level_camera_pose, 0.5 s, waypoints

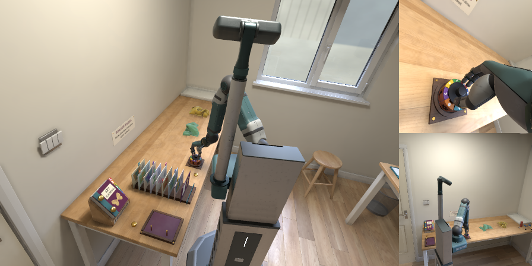R 58 898 1133, 0 100 0, -63 0 78, 41, tips 15 18 124, 21 75 125, 4 75 125. Base. Camera 967, 5 53 84, 100 -9 0
R515724533500600500437500578041t500500500i500500500m500500500 B500500500

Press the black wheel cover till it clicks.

R514708534500600500437500578042
